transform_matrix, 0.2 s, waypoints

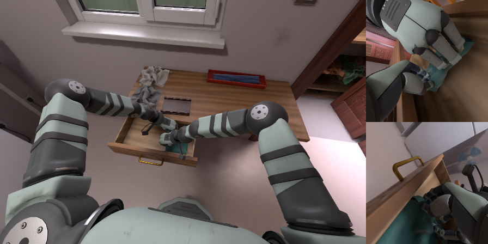R 427 144 746, 20 1 -98, 1 100 1, 0, tips 12 36 102, 19 48 105, 3 49 105, -11 45 103. L 511 144 746, 22 0 -98, 0 100 0, 1, tips 14 -36 103, 16 -50 105, 3 -48 105, -10 -45 100. Base. Head 10 55. Camera 126 6 1413, 56 10 -82, 17 -98 -1
right matrix: -0.980 0.007 0.199 0.427 0.009 1.000 0.010 0.144 -0.198 0.011 -0.980 0.746; gripper: 0.000; thumb: 0.012 0.036 0.102; index: 0.019 0.048 0.105; middle: 0.003 0.049 0.105; ring: -0.011 0.045 0.103
left matrix: -0.977 0.001 0.215 0.511 0.001 1.000 0.004 0.144 -0.215 0.004 -0.977 0.746; gripper: 0.001; thumb: 0.014 -0.036 0.103; index: 0.016 -0.050 0.105; middle: 0.003 -0.048 0.105; ring: -0.010 -0.045 0.100
base: 0.000 0.000 0.000
head: 0.175 0.961

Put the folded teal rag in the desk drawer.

right matrix: -0.981 0.007 0.192 0.427 0.007 1.000 0.003 0.148 -0.192 0.005 -0.981 0.746; thumb: 0.016 0.057 0.092; index: 0.017 0.034 0.098; middle: 0.004 0.042 0.101; ring: -0.011 0.044 0.102
left matrix: -0.978 -0.002 0.208 0.511 -0.001 1.000 0.006 0.149 -0.208 0.005 -0.978 0.745; gripper: 0.000; thumb: 0.016 -0.057 0.091; index: 0.016 -0.033 0.098; middle: 0.004 -0.040 0.102; ring: -0.010 -0.045 0.101
base: 0.000 0.042 0.002
